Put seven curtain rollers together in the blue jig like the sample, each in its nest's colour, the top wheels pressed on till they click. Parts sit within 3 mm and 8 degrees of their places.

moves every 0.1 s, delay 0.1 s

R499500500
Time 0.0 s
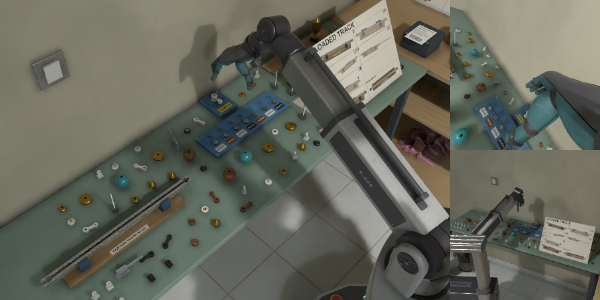C548 R504730531499600501408499539093t515490622i521603619m504605623r487605619l472601598e544690504

Rm500499500
Ri498500500m500485501r500493502l500498501
Ri496500500m500461494r500464501l501481507
Ri495500500m501443477r501442485l504457503
Rm502449466r503440464l509440482
Rm502471471r504462462l509452467
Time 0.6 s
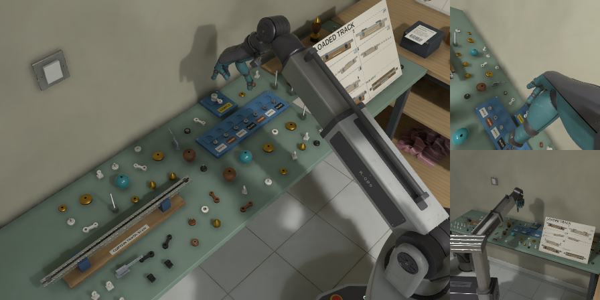C548 R504730531499600501408499539074t515490622i517603619m505555611r487558615l474570605e544690504

Rm501489484r503484472
Rm501497493l502495487
Rl502499498
Rl501499498
Rr500500498
R500501500e501500500
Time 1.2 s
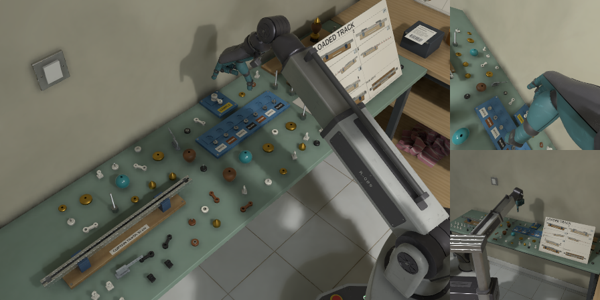C548 R504730531499600501408499539065t515490622i516603619m506536587r492532580l481533573e544690504

Rl501500498
Rl501500499e500499500
hold
Re500499500
Re500499500
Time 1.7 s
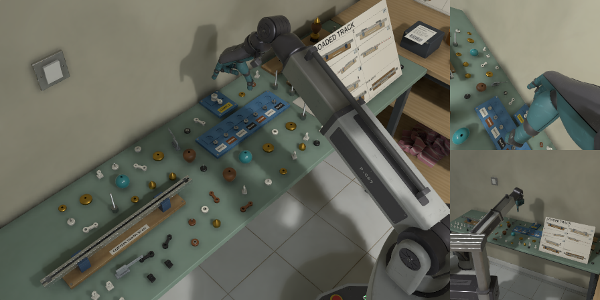C548 R504730531499600501408499539065t515490622i516603619m507536587r492532578l481532571e544690504

Re500498500
Re500498499
Re500498499
R499501500e500498499
Re500498499
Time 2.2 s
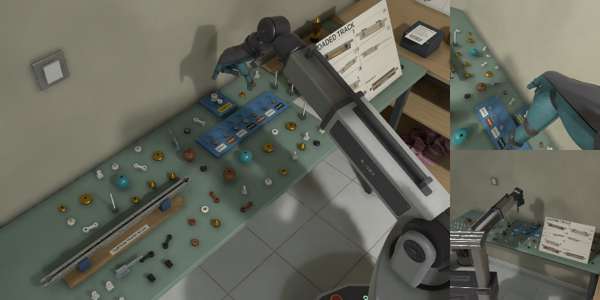C548 R504731531499600501408499539065t515490622i516603619m507536587r492532578l481532571e544689504

Re500497499
Re500497499
Re501497499
Re501497499
Re501497500
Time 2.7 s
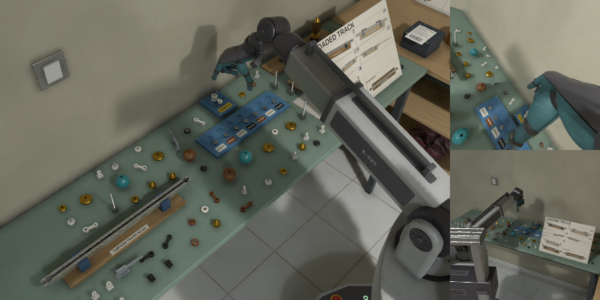C548 R504731531499600501408499539065t515490622i516603619m507536587r492532578l481532571e544687503

Re501496499
Re501496499
Re500497499
R500499500e501496499
Re500497499
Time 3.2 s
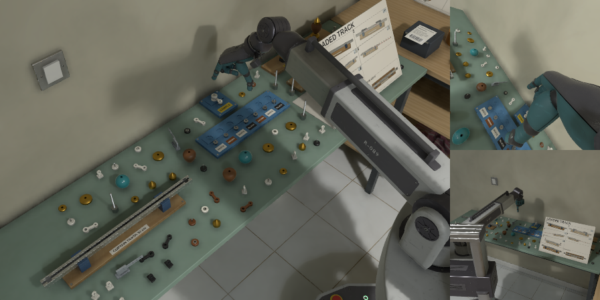C548 R504731531499600501408499539065t515490622i516603619m507536587r492532578l481532571e545685503

Re500497500
Re499498500
Re500498500
hold
R499499500
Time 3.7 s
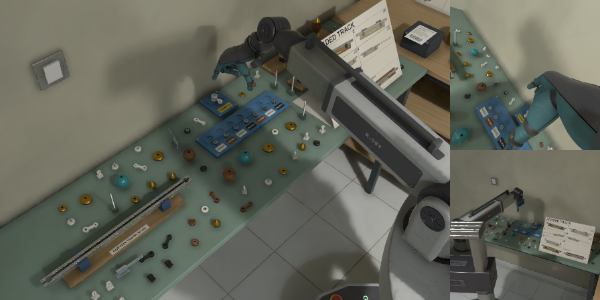C548 R504731531499600501408499539065t515490622i516603619m507536587r492532578l481532571e545684503

Re500499500
hold
hold
hold
R499495498t500501500i500499500
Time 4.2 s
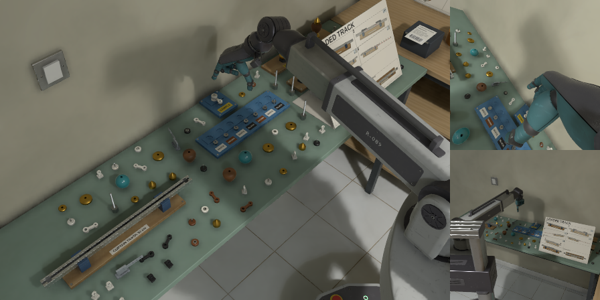C548 R504730531499600501408499539065t515490622i516603619m507536587r492532578l481532571e545684503

R497491493500501499500t500502500
R493493482499504499500t500505500i499496501
R489497470500507499500t500506500i499495502
R487500460500509499500t500505500i500493502
R485500453500509500500t500505500i500492502
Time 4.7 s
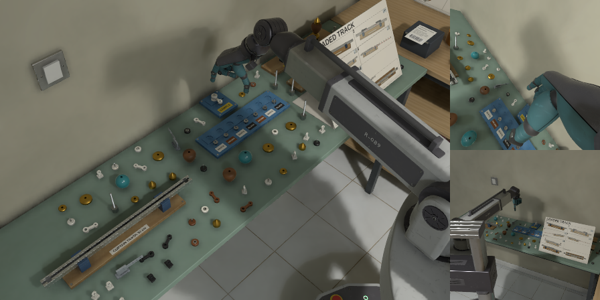C548 R501728523500600500411500545058t515495622i515600620m507536587r492532578l481532571e542681495

R484501452500510500500t500507500i500492501
R484503452500510500500t500508498i500491494
R484505453500510500500t500511490i500493493
R484508453500510500500t500510487i500494491
R484512454500510500500t501509488i501494490
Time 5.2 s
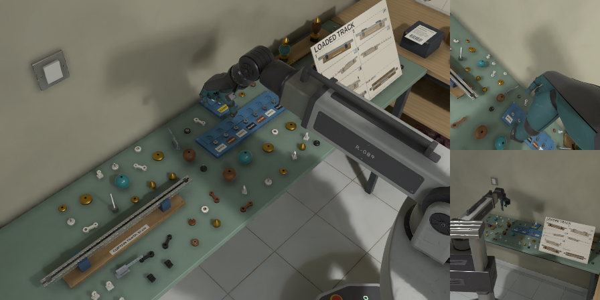C548 R493729497500600500421500561040t515507619i515586617m507536587r492532578l481532571e536683467

R485515455500509500500t501509492i501492491
R486520457499509500500t501510495i501491494
R486525459499509500500t500505498i500497499
R487531462500508500500t501514497i502487494m500499497r500499497l501500497
R489535466500507500500t500501499i500496499m500500501r500500499l501500500
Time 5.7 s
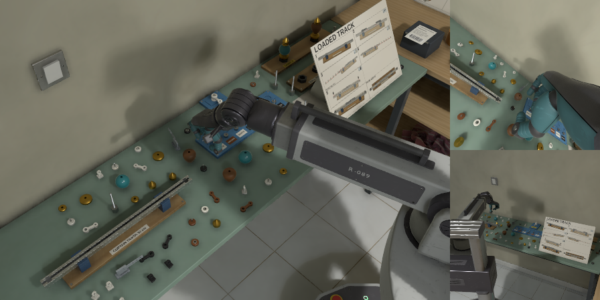C548 R485739472500600500433500574020t516521605i516575606m507536586r492532578l481532571e528691443

R490539472499506500500t500503499i501494498m500500501
R491542476499505500500t501512495i502487495m500499498r500499497l501500498
R493546480500504500500t500498500i500501501m500500501r500500501l500500501
R495547485500503500500t500495500i499506502
R497548489500503500500t500492502
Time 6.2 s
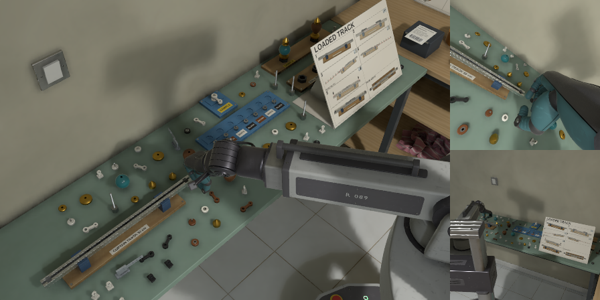C548 R480762456500600501442500581002t517532602i519562602m507535585r492531576l482532569e522709429

R498547492
R498542496
R499534499499500500500
R500526500
R500518501
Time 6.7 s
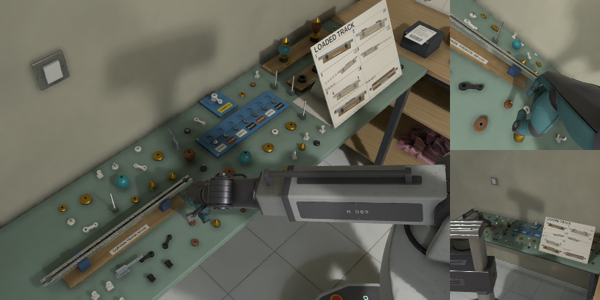C548 R478785452500600500444500583014t517524604i517571605m507536587r492531578l481532571e520728425

R500508501
R500503501
hold
hold
hold
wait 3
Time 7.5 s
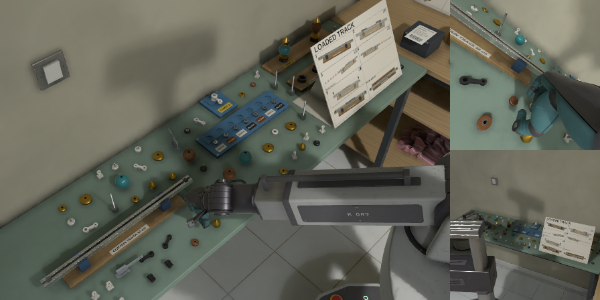C548 R478790452500600500444500583014t517524604i517571605m507536587r492531578l481532571e520732425

hold
R495503501
R490507501500501500500
R490513500
R493517500
R496516500
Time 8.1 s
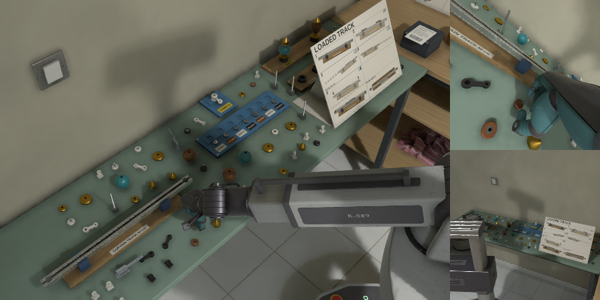C548 R475795452500600500445500583014t517524604i517571605m507536587r492531578l481532571e516735425

R499513501
R500507501
hold
hold
Rt500504499i500498501
Rt500505500i500497501
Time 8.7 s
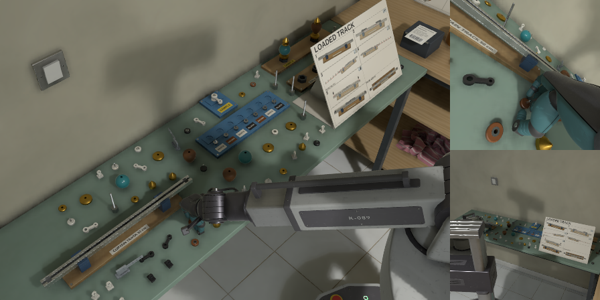C548 R474799452500600500445500583014t517524604i517571604m507536587r492531578l481532571e515740425

R500503501
Rt500503500i500496501
hold
Rt500502500i500496501
Ri500496500
Rt500502500
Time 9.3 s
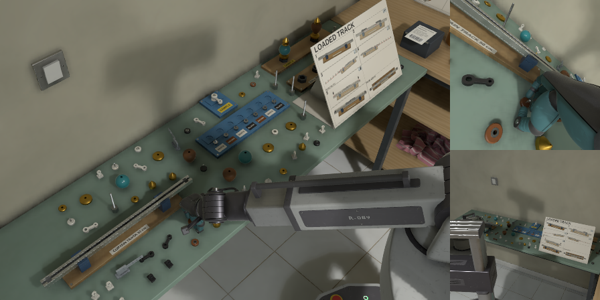C548 R474799453500600500445499583006t517531604i518567604m507536587r492531578l481532571e515740425

Rt500502500i500496500
Rt501499500i500500501m500500499r500500499
Rt501500499i500499500m500499497r500499497l501500498
Rm500498496r500499496l502499497
Rt500502499i500498500m500498496r500499496l502499496
R500502500m500499496r500499496l501499497
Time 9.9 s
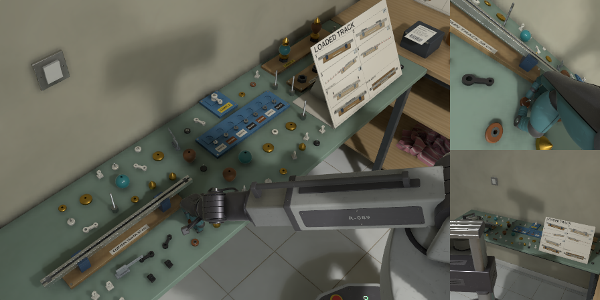C548 R474799452500600500445500583004t518531604i518565604m507535584r492531576l482531568e515740425

Rm500499497r500499496l501500497
Rm500500497r500499496
Rm500500497l501501498
R500500500m500500498
R500497500t500501500l501500500
R500494500m500500501
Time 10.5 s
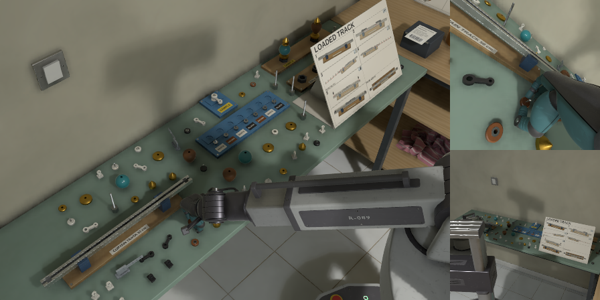C548 R475799452500600500445500583003t518531604i518565604m507534579r492529571l483531563e515740425

R500492501r499500500l500500502
R500492501
R500492501
R500489502m500500501r500501500
R500483505500501500500
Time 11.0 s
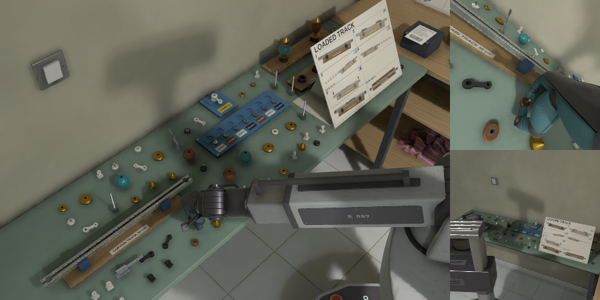C548 R475794452500600500445500583003t518531604i518565604m507534580r491529572l482531565e516736425

R502478512500502500500
R504478521500503500500
R506482529500505500500
R507488534500506500500
R507492537500507500500
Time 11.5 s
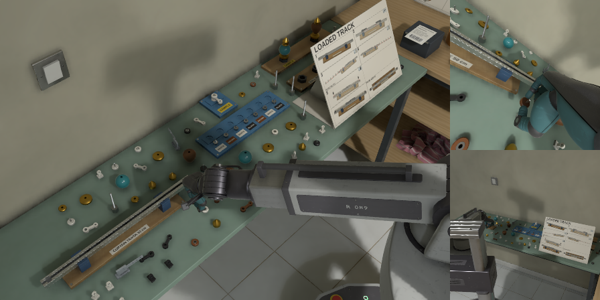C548 R477783463500600500450500587003t518531604i518565604m507534580r492530572l482531565e517727431

R508496537500507500500
R508499537501507500500
R508500537501506500500
R508500537501506500500
R508500537500507500500
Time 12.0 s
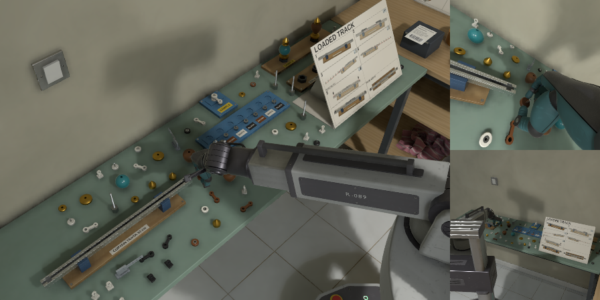C548 R482782483500600500461500592003t518531604i518565604m507534580r492530572l482531565e517726446

R507500537500507500500
R507500537501507500500
R508500537501506500500
R508500537500506500500
R507501536500507499500
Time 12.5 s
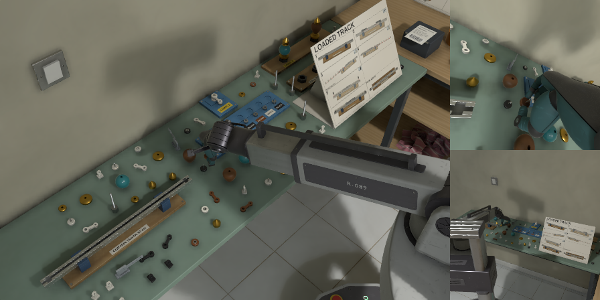C548 R486782503499600500473500596003t518531604i518565604m507534580r492530572l482531565e517726463

R507501536501507499500
R508500536501506500500
R508500536500506500500
R508502537500507500500
R507503537501507500500
